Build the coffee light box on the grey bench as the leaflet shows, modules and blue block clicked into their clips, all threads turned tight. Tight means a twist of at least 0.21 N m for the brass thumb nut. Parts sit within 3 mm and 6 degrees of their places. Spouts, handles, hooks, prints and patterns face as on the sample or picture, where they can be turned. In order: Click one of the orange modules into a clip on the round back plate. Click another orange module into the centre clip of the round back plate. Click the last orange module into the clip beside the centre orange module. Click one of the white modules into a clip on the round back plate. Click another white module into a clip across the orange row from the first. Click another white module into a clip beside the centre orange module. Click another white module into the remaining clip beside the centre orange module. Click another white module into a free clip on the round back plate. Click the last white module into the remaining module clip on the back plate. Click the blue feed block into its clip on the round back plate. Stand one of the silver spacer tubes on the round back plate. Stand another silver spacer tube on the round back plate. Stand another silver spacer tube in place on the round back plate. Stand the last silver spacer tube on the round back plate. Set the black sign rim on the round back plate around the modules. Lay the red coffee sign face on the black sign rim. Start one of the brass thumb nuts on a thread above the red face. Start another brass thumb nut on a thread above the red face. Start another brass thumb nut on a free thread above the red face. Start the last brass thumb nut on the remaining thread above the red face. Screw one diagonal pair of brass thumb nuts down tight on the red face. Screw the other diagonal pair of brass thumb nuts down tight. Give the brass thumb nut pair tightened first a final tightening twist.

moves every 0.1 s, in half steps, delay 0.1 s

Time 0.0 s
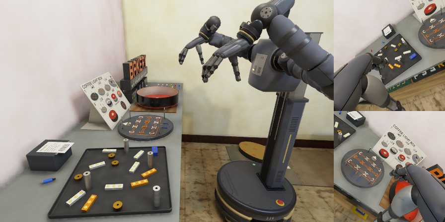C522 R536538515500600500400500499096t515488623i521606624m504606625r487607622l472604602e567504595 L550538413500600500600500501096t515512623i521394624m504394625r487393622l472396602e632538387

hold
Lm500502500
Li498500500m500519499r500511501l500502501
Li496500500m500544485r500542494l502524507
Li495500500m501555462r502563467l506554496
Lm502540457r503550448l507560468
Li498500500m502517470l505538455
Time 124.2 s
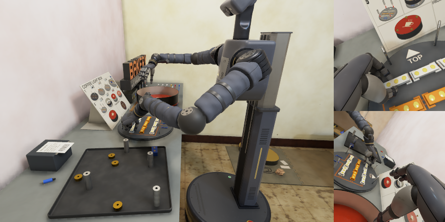C522 R469576573485590459471456415096t515488623i521606624m504606625r487607622l472604602e558545621 L454621477502595531599502489007t515470624i516440625m506456567r490459559l479459553e522570392

L500498500t500504500i499496500
L500492500i499497500
L500486500t500500501i500504500m500501508r500501507l500502506
L501484498t500499500i501504500
L501486498t500499500i501505500m500500506l500501505
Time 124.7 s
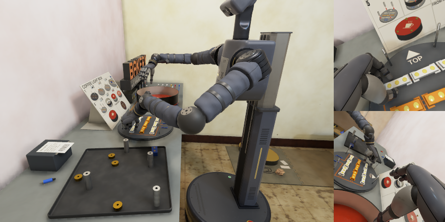C522 R469576573485590459470456415096t515488623i521606624m504606625r487607622l472604602e558545621 L454619477502595531599501489011t515474625i515439625m506457571r490460563l479461557e522569392

Li501505500
hold
Li500505500
Li500505500
Lt500499500
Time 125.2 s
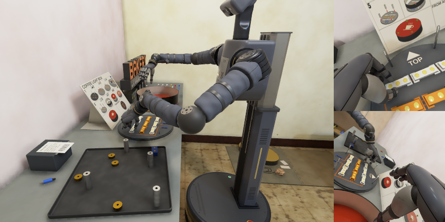C522 R469576573485590459470456415096t515488623i521606624m504606625r487607622l472604602e558545621 L454618477502595531599501489007t515473624i516446626m506457574r490460566l479461560e522569391

Lt500493499i501505498m500500499r500500499l500500499
Lt501488498i502508497m500500497r500500497l501500497
Lt500495500i500500501m500499500r500500499l501500500
Lt499498501m500500501r500500501l500500501
Lt499498501
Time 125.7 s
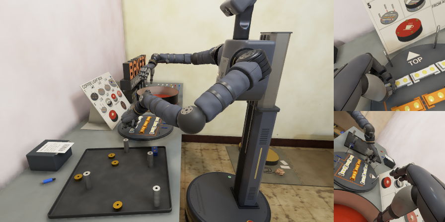C522 R469576573485590459470456415096t515488623i521606624m504606625r487607622l472604602e558545621 L454618477502595531599501489000t516465624i517451624m506456573r490460565l479461558e522569391

L500500503494500501500t500496501
L501500508486500502500t500494500
L503502515472502503500t500494500e473484534
L507502521461502504500t500496499i500502500
L505504517465502505500t501492497i501508498m500500498r500500498l501500499
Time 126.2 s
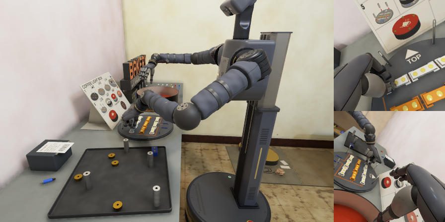C522 R469576573485590459471456415096t515488623i521606624m504606625r487607622l472604602e558545621 L455618479500599516599501488000t515461625i517448625m506457574r490460566l478461559e519567395

L504510511476500504500t501490496i501510496m500500497r500500497l501499497
L502514504486500502500t501494498i501506498m500500497
L500522500t501491497i501507497m500500497r500500497l500500497
L501528498m500500497r500500497l500500498
L503534500i501507498m500500497
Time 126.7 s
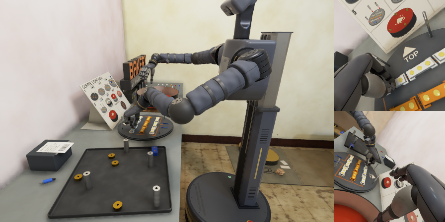C522 R470576573485590459471456415096t515488623i521606624m504606625r487607622l472604602e558545621 L455619480497600500599503488000t514461625i517450625m506456570r490460562l479461556e514565403

Lr500499498l500499499
L501536498
hold
hold
L501522498
L501506498t502495498i501501499m500500501r500500501
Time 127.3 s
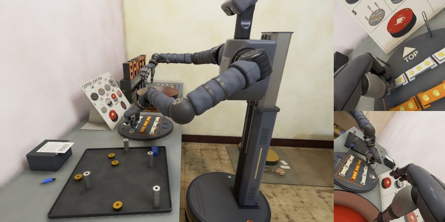C522 R470576573485590459471456415096t515488623i521606624m504606625r487607622l472604602e558545621 L455619480497600500599503488000t514461624i517450625m506456568r490459560l478460554e514566404

L501472498t501507500i499489501m500500504r500500502l500500502
L504434495501500498500t501517500i498479500m500500506r500501505l500500503e490466484
L515406481503498500500t500518500i498479500m500500505r500501505e491452470
L530406462501496498500r500501503l500500502
L545434436500492497500t500505500r500500502
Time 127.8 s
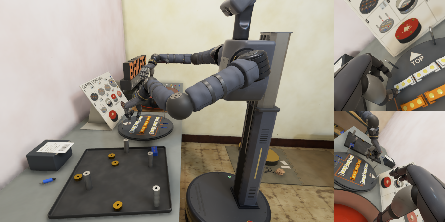C522 R469576573485590459470456415096t515488623i521606624m504606625r487607622l472604602e558545621 L457604478498600500599502489018t515476624i515430625m506457574r490460565l478460557e513560400

L560468418500490497500i500499500
L569490407500490497500l501501502
L573498405501490496500
L572500406499490494500l500501501e567484415
L572502406499488494500e573478420
